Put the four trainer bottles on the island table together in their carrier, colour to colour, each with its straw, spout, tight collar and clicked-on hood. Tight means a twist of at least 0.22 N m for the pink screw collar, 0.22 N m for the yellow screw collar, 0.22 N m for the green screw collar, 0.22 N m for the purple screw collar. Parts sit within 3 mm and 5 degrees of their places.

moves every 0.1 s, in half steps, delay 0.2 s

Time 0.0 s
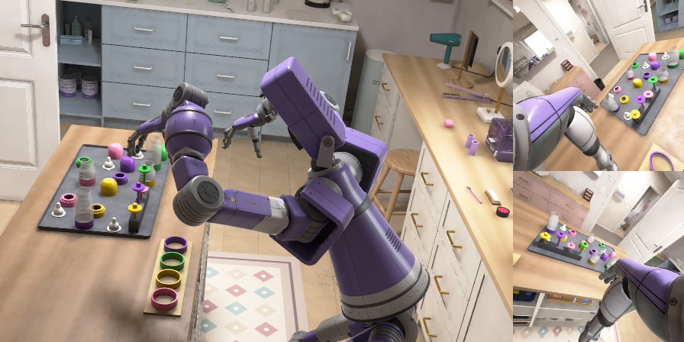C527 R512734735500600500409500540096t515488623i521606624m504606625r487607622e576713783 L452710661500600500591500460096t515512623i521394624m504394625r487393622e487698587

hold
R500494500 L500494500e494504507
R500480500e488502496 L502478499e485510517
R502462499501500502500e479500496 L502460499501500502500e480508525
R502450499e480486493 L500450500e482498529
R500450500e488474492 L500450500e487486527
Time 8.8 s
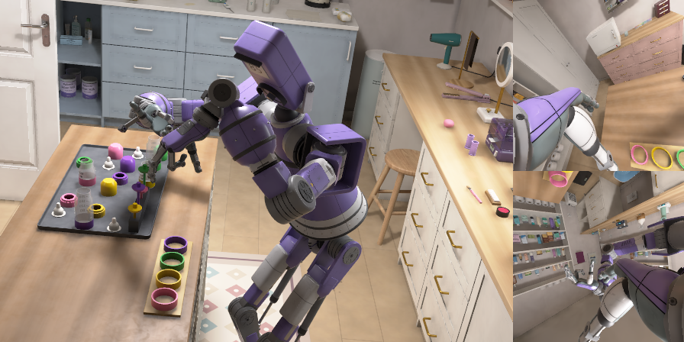C527 R437685664463451421588510453096t515488623i524605624m506606625r490540566e453728781 L471692608500600500587500550096t515512623i524395624m506394625r490459566e540696594

R367546497503536386500e486480482
R392546499506536400500e483472479
R407554506506538404500e483468479
R426558513509538412500e485466478
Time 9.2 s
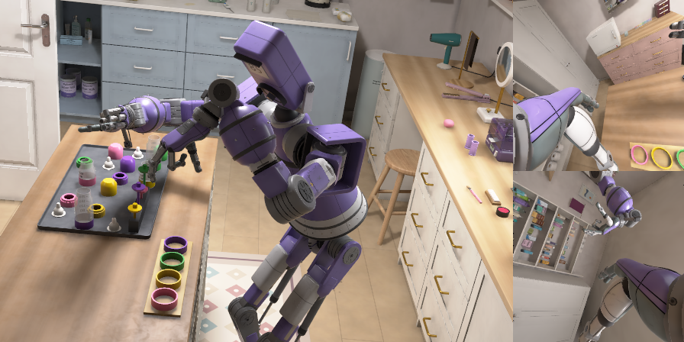C527 R404697664424509436548443434096t515488623i524605624m506606625r490540566e451724778 L471692608500600500587500550096t515512623i524395624m506394625r490459566e539696594

R444562521511538416500e485462480
R463564526511538422500e487462484
R478560531511538428500e489464483
R490552534514534436500e491466482
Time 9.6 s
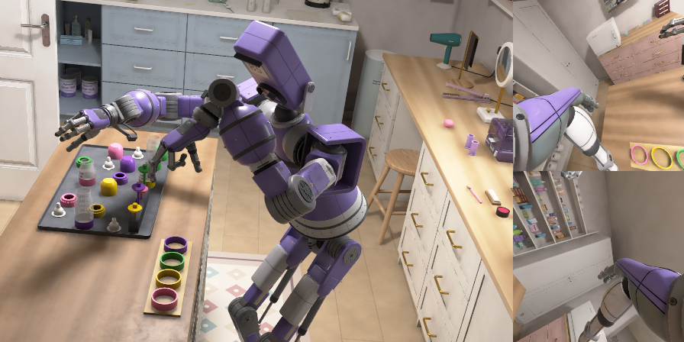C527 R390712668433562459486435425096t515488623i524605624m506606625r490540566e448717774 L471692608500600500587500550096t515512623i524395624m506394625r490459566e540696594

R502546536514532440500e493464488
R511542537515532446500e494466490
R515532537515530453500e495472487
R518524534514526460500e496474491
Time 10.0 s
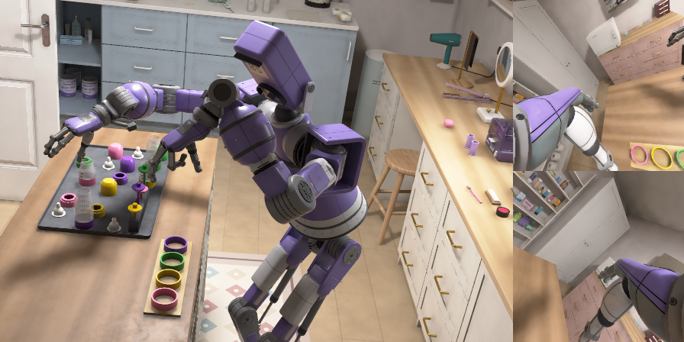C527 R390725677463591480440460430096t515488623i524605624m506606625r490540566e446710771 L471692608500600500587500550096t515512623i524395624m506394625r490459566e540696594

R521518530513522464500e497474493
R520514528512518471500e498480494
R516506524511516478500e500482494
R514506518508512484500e500486494
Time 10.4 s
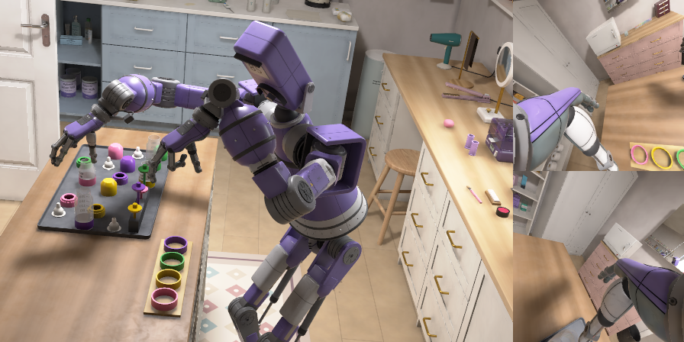C527 R395730684488599494420487441096t515488623i524605624m506606625r490540566e445705770 L471692608500600500587500550096t515512623i524395624m506394625r490459566e539696594

R509504511506508489500
R505504507503504492500
R502500504501502497500
hold
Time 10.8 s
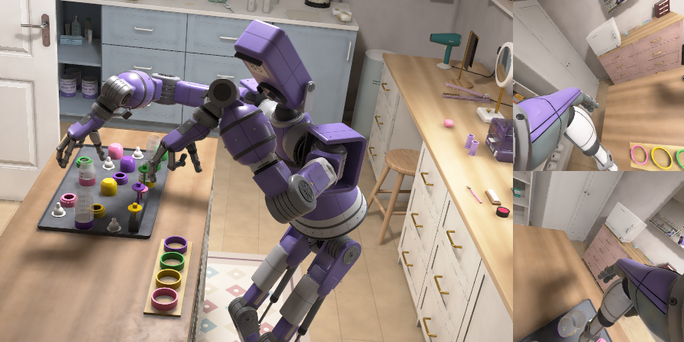C527 R398732688500600500415500447096t515488623i524605624m506606625r490540566e445703769 L471692608500600500587500550096t515512623i524395624m506394625r490459566e540696594

hold
R500502500i500498501 L501502497501498502500i500502501
R500518500t500506501i500491501m500494500 L509512485505490511500t500494501i500508501m500506500e531510487
R499538503t500511501i500486501m500488500 L519522473510482520500t500489501m500512500e560520477
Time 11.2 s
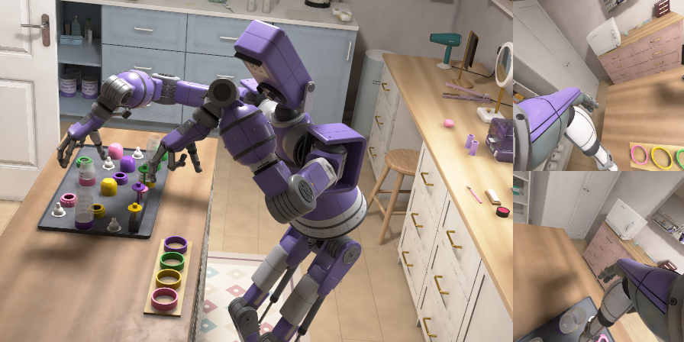C527 R398732688500600500415500448096t515488623i524605624m506606625r490540566e445703769 L471692608500600500587500550096t515512623i524395624m506394625r490459566e540696594

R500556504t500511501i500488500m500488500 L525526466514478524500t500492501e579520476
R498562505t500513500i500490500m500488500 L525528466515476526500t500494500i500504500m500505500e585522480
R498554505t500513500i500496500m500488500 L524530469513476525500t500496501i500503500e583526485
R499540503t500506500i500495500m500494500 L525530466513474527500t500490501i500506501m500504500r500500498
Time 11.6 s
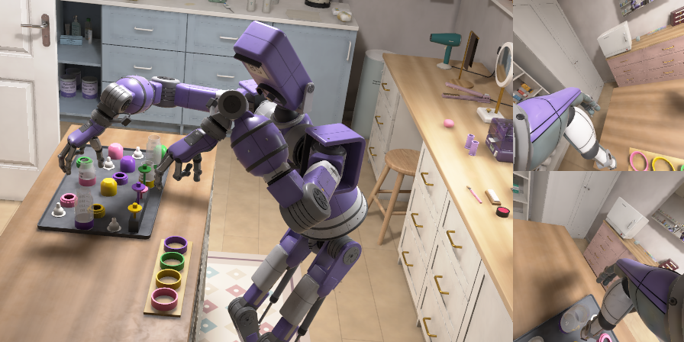C527 R398741689500600500415500448079t515499624i524591625m506595625r490540566e446708771 L475696602485599507579508561084t515503624i524403625m506405625r490459566e556701589

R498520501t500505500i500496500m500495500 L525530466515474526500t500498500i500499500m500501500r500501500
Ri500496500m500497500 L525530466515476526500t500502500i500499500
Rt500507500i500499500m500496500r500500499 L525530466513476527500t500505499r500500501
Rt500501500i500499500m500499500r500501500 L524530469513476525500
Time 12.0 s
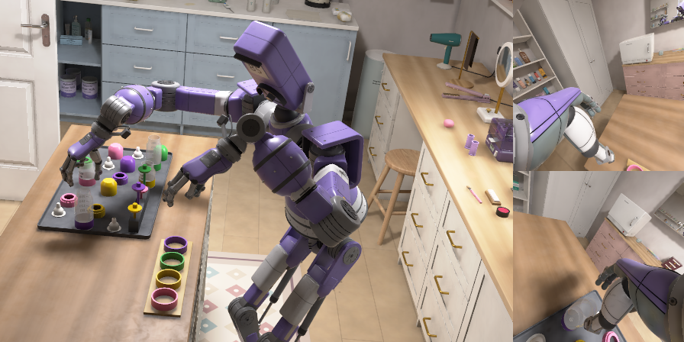C527 R398748690500600500415500448062t515508624i524585626m506586625r490540566e446710772 L479703595464592512563515576075t515497625i524406626m506407625r490460566e573707588

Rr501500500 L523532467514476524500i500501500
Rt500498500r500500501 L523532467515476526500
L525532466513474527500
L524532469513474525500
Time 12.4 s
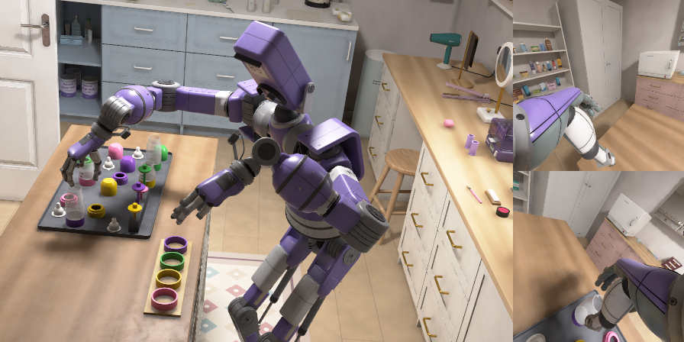C527 R398748690500600500415500448058t515511624i524584626m506584625r490540566e446710772 L483709588444582513545517588080t515501624i524406626m506406625r490460566e591707591

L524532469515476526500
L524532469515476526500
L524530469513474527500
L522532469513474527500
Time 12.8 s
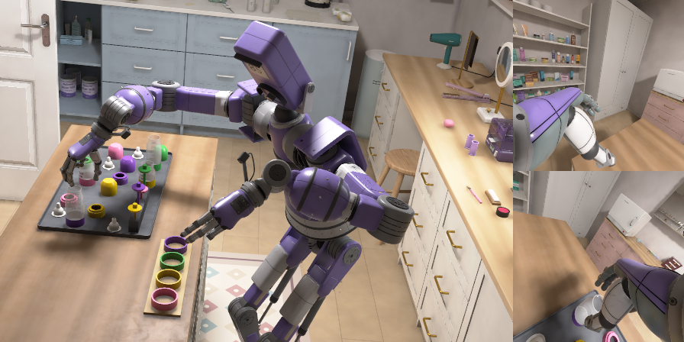C527 R398748690500600500415500448058t515510624i524584626m506584625r490540567e446710772 L488716581427568509524514596080t515501624i524406626m506406625r490460566e604701597

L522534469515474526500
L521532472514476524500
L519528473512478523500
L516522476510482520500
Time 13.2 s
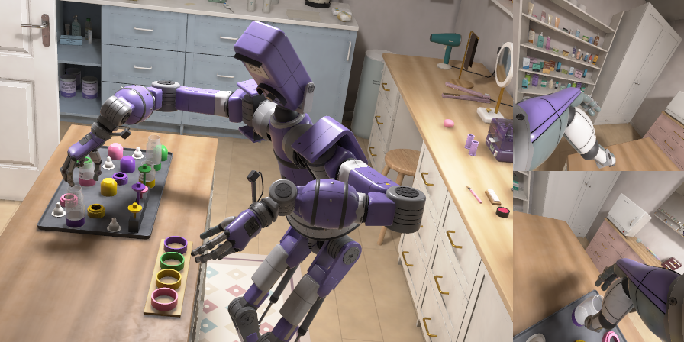C527 R398748690500600500415500448058t515510624i524584626m506584625r490540567e446710772 L492722574415552500504506600080t515501624i524406626m506406625r490460566e609698600

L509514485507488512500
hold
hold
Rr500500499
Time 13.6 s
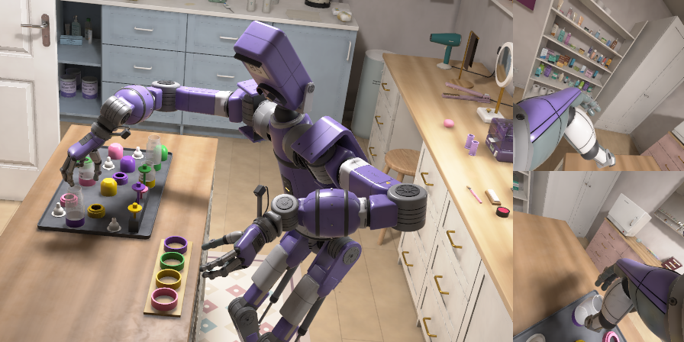C527 R398748690500600500415500448058t515510624i524584626m506584625r490540567e446710772 L495726569409542493492500600080t515501624i524406626m506406625r490460566e610698600

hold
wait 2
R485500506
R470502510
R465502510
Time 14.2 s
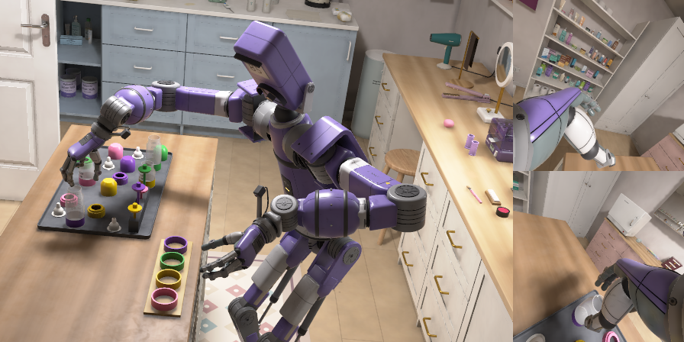C527 R397748690500600500415500448058t515510624i524584626m506584625r490540566e446710772 L495726570409542493492500600080t515501624i524406626m506406625r490460566e610698600

R471500508
R484500504
hold
R500500500
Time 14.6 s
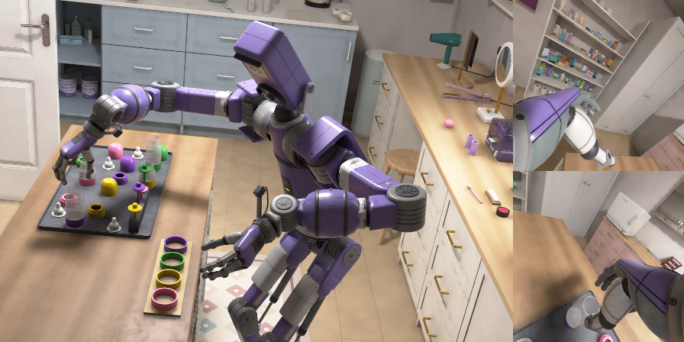C527 R391748692500600500415500448058t515510624i524584626m506584625r490540566e446710771 L495726570410542493492500600080t515501624i524406626m506406625r490460566e610698600

hold
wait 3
R500524500t500505500i500495500m500495500e502502504
R500546500
R501548502t500505500i500495500m500495500
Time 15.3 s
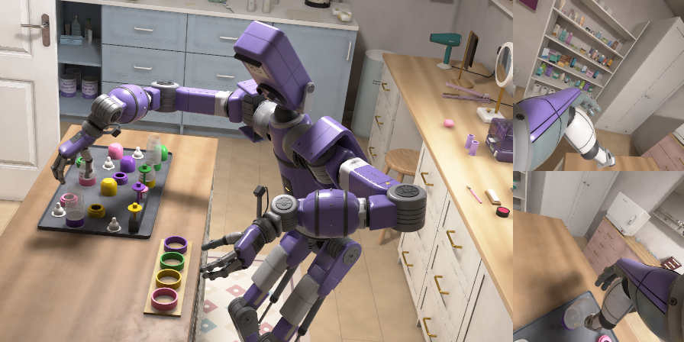C527 R391748692500600500415500448058t515510624i524584626m506584625r490540566e446710771 L495726570409542493492500600080t515501624i524406626m506406625r490460566e610698600

R501540502t500504500i500495500m500495500
R500522500t500504500i500495500m500495500
R500508500t500504500i500494500m500495500
Rt500504500i500494500m500495500
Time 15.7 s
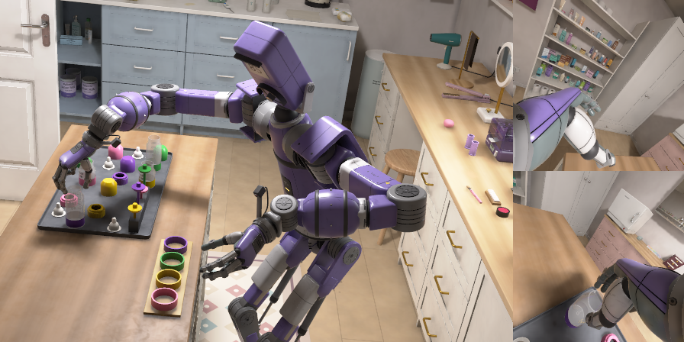C527 R391758692500600500415500448046t515516624i524577626m506577625r490540566e446713772 L495726570410542493492500600080t515501624i524406626m506406625r490460566e610698600

Rt500504500i500494500m500495500
Rt500499500i500494500m501500500
Rt500503499i500498499m500499499
Rt500509499i499497499m500497499r500500498
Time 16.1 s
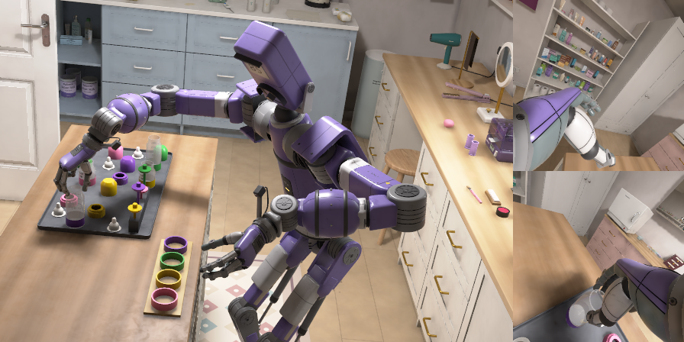C527 R391758692500600500415500448038t515518625i524571626m506572626r490540566e446713772 L495726570410542493492500600080t515501624i524406626m506406625r490460566e610698600

Rt501514498i499496499m500495499r500500497
Rt501510499i499497499m500496499
Ri499495499m500494499r500500497
R500496500i499494499r500500497
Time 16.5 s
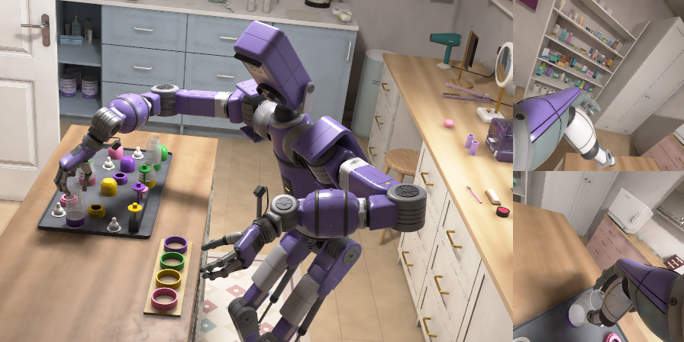C527 R391758692500600500415500448037t515520624i524571626m506573625r490540564e446713772 L495726570410542493492500600080t515501624i524406626m506406625r490460566e610698600

R502478499t500510498m500494498
R507456495r500501497
R525438483498494501500i500495499
R546432470499486498500t501511498r500501497
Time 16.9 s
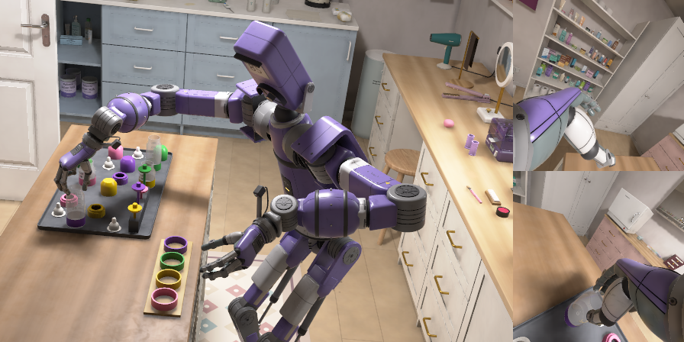C527 R391755692500600500415500448036t515520624i523570626m506572625r490540560e446712772 L494726570410542493492500600080t515501624i524406626m506406625r490460566e610698600

R561440460500480500500e495472489
R573452452500478500500t501512498i499494499r500501498
R580466454502478499500m500494499
R588474455501478497500t501513498r500501499
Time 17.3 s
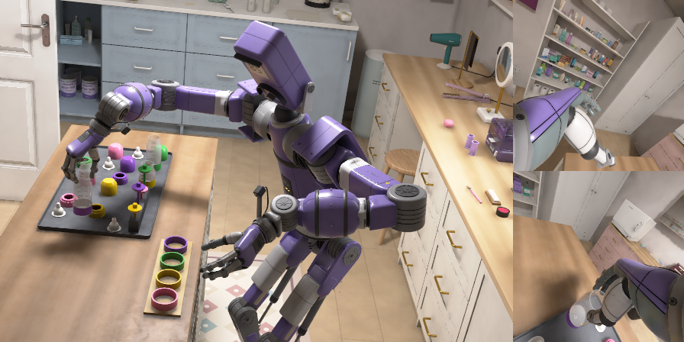C527 R401742685499600499421499439036t515520624i524570626m506572625r490541557e445707770 L495725570409542493492500600080t515501624i524406626m506406625r490460566e610698600

R592484462499480498500t501514497m500493498r500501499
R597496468500482500500
R596506475500482500500e498498496
R597512479499478498500
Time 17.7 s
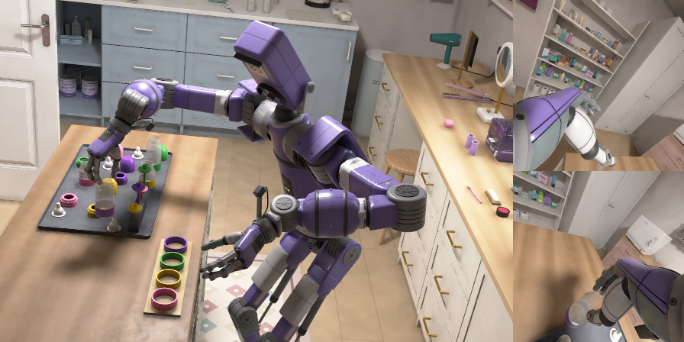C527 R421737676500600500432500427036t515520624i524570626m506572625r490543556e445706767 L495726570410542493492500600080t515501624i524406626m506406625r490460566e610698600

R599518483501476497500
R599520483501478497500
R596522486499480498500
R593524490500480500500
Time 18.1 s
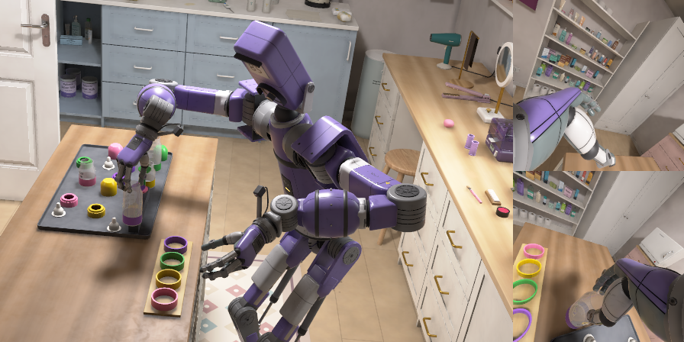C527 R442740671500600500444500417036t515520624i524570626m506572625r490543556e444707764 L495726570410542493492500600080t515501624i524406626m506406625r490460566e610698600

R591526490500482500500e496508476
R579524493499486498500
R559518495499490498500
R538512497502492499500
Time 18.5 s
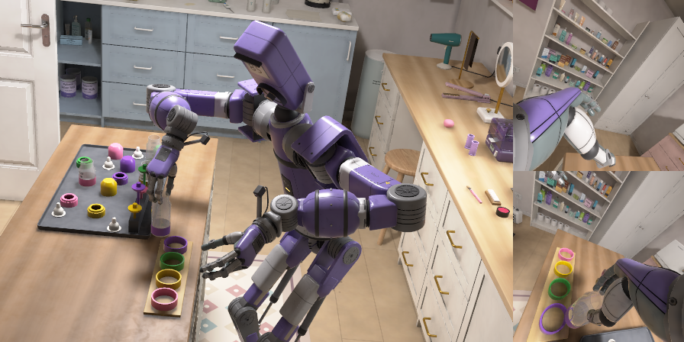C527 R462746669500600500456499410036t515520624i524570626m506572625r490543556e444710759 L495725570410542493492500600080t515501624i524406626m506406625r490460566e610698600

R518506497
hold
R500500500
hold
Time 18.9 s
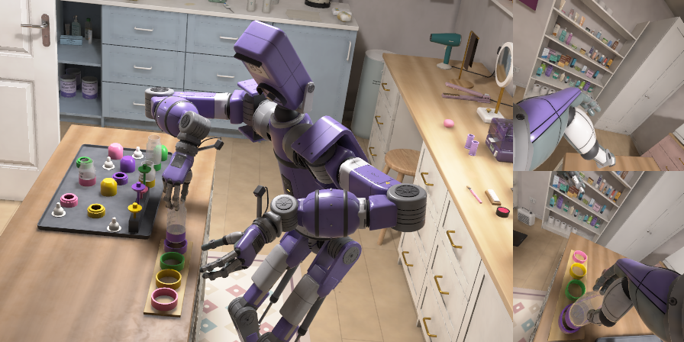C527 R469748668500600500460500408036t515520624i524570626m506572625r490543556e443711757 L495726570410542493492500600080t515501624i524406626m506406625r490460566e610698600

hold
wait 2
R500514500
R500528500
R500532500498500501500
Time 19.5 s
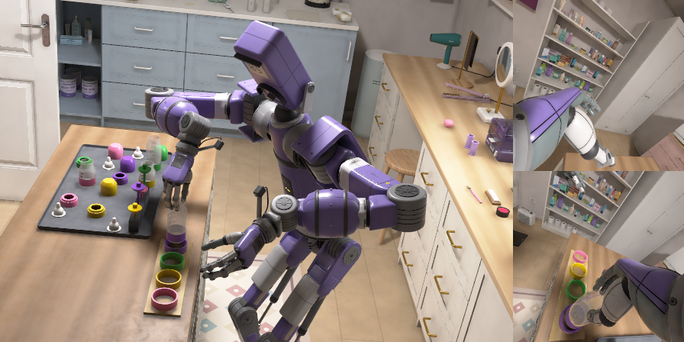C527 R469749668500600500460500408036t515520624i524570626m506572625r490543556e443711757 L495726570409542493492500600080t515501624i524406626m506406625r490460566e610698600

R500530500
R501526502
R501520502
R500512500
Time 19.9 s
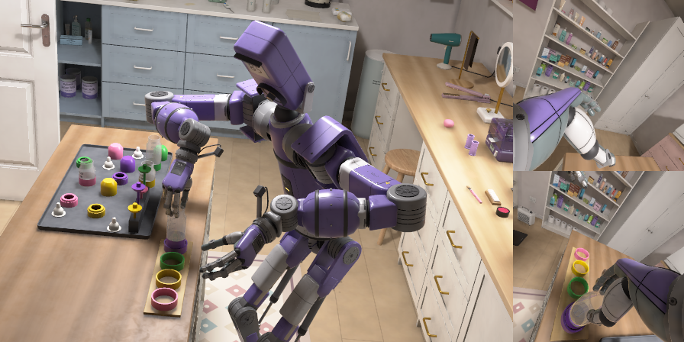C527 R469755668500600500460500408036t515520624i524570626m506572625r490543556e444716758 L495726570410542493492500600080t515501624i524406626m506406625r490460566e610698600

hold
hold
R500498500t500510499i499495499m500495499
Rt500503500i500498500m500498500
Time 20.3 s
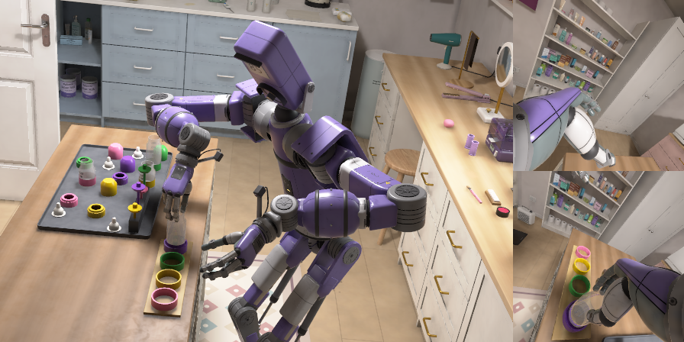C527 R469757668500600500460500408036t516520624i524570626m506572625r490543556e444717758 L495726570409542493492500600080t515501624i524406626m506406625r490460566e610698600

R500498500t500499500i500501500m500501500
R500498500t500499500i500502500m500501500
Rt500499500i500502500m500502500
R500496500t500498500i500503500m500502500
R498478501t500497500m500503500
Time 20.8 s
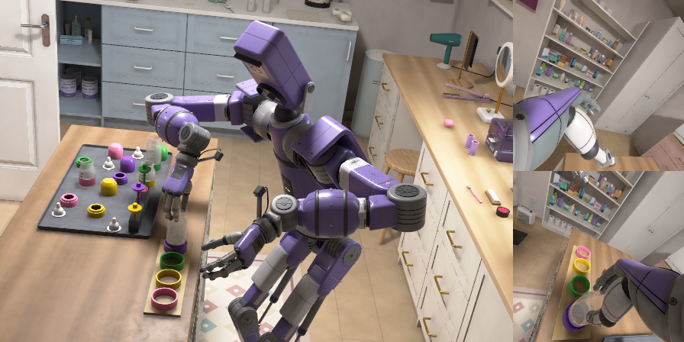C527 R469756668500600500460500408040t515518624i524572626m506574626r490543556e444716758 L495726570410542493492500600080t515501624i524406626m506406625r490460566e610698600

R494458507t500498500i500502500
R479444524500506500500t500500499i500501500e499460524
R463440541500514500500t500501500i500503500r500498505e503456549
R450452557500520500500r500497506
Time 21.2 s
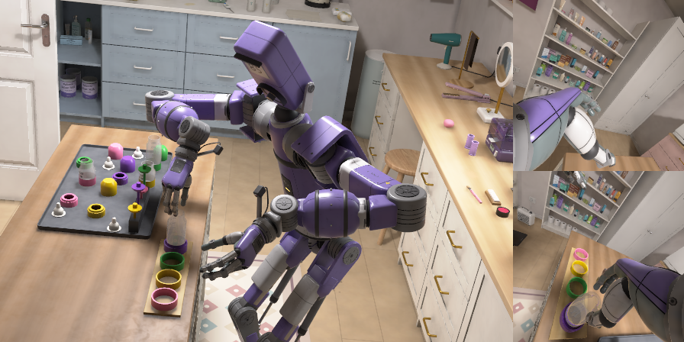C527 R466747672500600499457499410044t515516624i524574626m506576626r490543556e444711760 L495726569409542493492500600080t515501624i524406626m506406625r490460566e610698600

R443470567502522499500r500498508
R435486574502522499500i500500499r500499506
R435498572500520500500
R437508572500522500500r500500502
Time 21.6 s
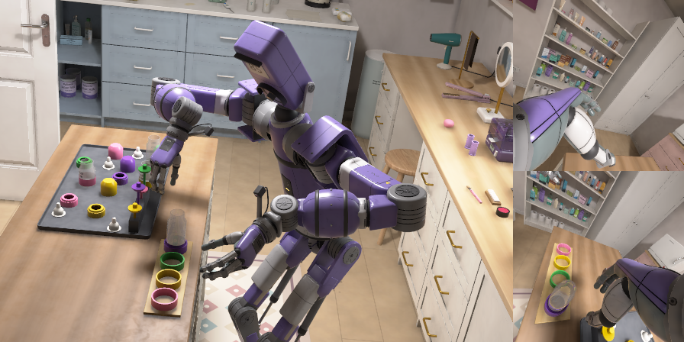C527 R454741686500600500443500418045t515517624i524576625m506577626r490540564e448707777 L495726570409542493492500600080t515501624i524406626m506406625r490460566e610698600

R435514572500526500500
R441520568500524500500
R447520561500522500500
R461518547500516500500
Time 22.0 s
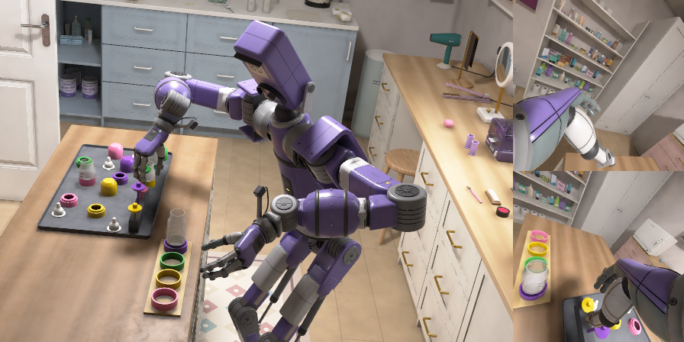C527 R442744700500600499431500427045t515517624i524576625m506577626r490540566e456708793 L495726570409542493492500600080t515501624i524406626m506406625r490460566e610698600

R472512531501510502500
R485506515503506501500
R495502504
R500500500500500500500
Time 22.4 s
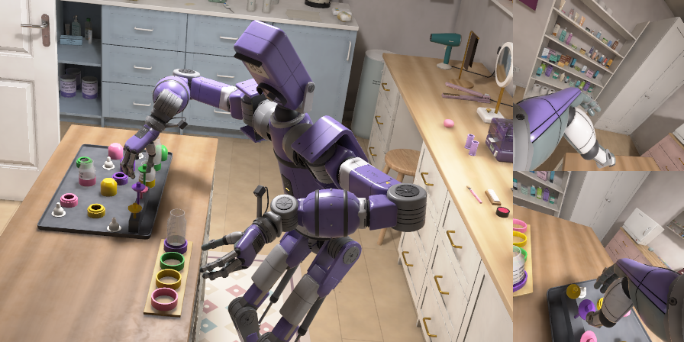C527 R435747707500600500425500434045t515517624i524576625m506577626r490540566e460708799 L495725570409542493492500600080t515501624i524406626m506406625r490460566e610698600

R502500499
hold
hold
hold
R500510500t500505500i500496501m500494500
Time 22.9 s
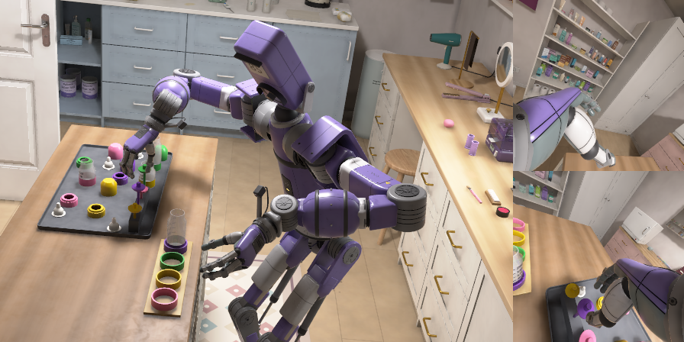C527 R436747707500600500425500434045t515517624i524576625m506577626r490540566e460708799 L495726570409542493492500600080t515501624i524406626m506406625r490460566e610698600

R500518500
R501520502t500505500i500495500m500494499
R501520502t500505500i500493500m500494500e502498499
R500520500i500493500m500494500
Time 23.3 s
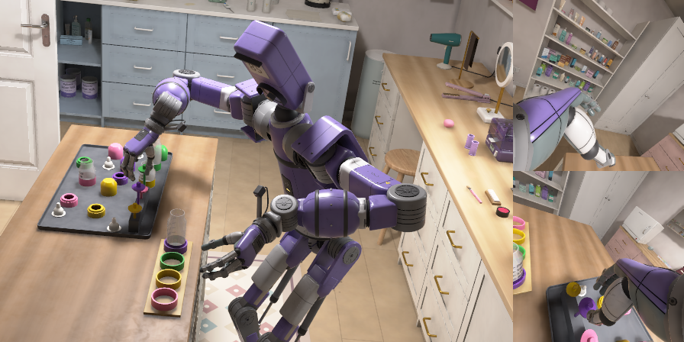C527 R436750708500600500425500434036t515521625i524572626m506571626r490540566e460709799 L495726570410542493492500600080t515501624i524406626m506406625r490460566e610698600

R499516498t500504500m500495500
R500518500t500505500i500493500m500494500
R500516500t499505500i500493500m500494500
R500512500t499505500i500493500m500495500
